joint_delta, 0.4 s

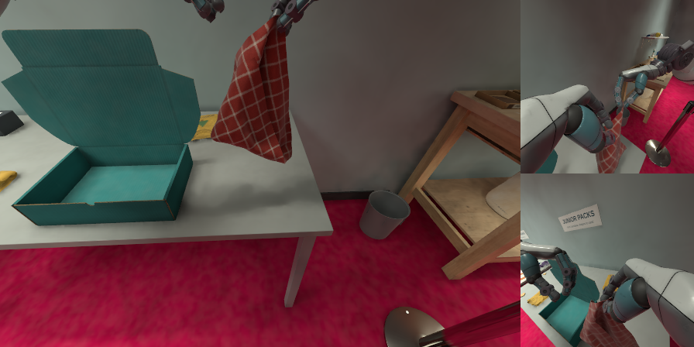R joints 142 58 -80 110 108 -55 60, 689 -88 448, -15 69 -71, 98 20 0, 0, tips 20 55 151, 32 68 154, 6 66 152. L joints 121 38 -44 100 103 -85 40, 668 39 474, -31 -44 -84, -81 59 -1, 6, tips 23 -44 153, 30 -71 153, 6 -70 154. Torso joints 332. Base. Head -5 42. Camera 248 -7 488, 74 -7 -67, -9 -100 0

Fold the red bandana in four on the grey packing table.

R534490480498473461512500t504518492i498484493m500495498 L464535513535488525532512t498505500i500496501m500493500 T501 E499499
